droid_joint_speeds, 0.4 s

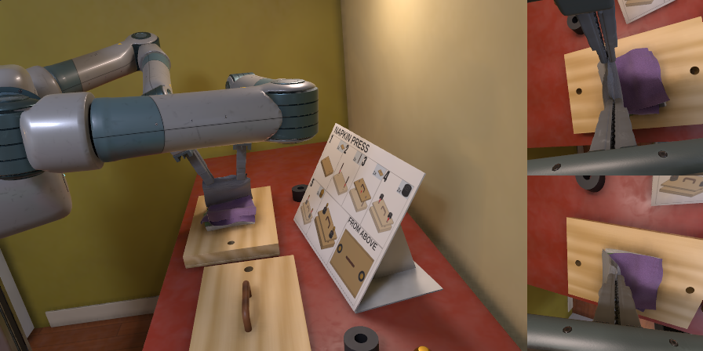R joints 85 23 -89 102 -90 74 -72, 568 22 156, -3 28 -96, -50 -83 -23, 3. L joints 101 21 -111 134 66 -81 83, 489 69 155, 36 3 -93, -50 -83 -23, 2. Torso joints 751. Base. Camera 85 -952 565, 46 81 -36, 83 -54 -14

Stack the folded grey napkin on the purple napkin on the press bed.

[-0.09, 0.16, 0.01, 0.17, -0.12, -0.15, 0.00, 1.00, -0.04, -0.22, -0.05, -0.03, -0.03, -0.16, 0.15, 0.99, 0.000, 0.000, 0.000, 0.000]
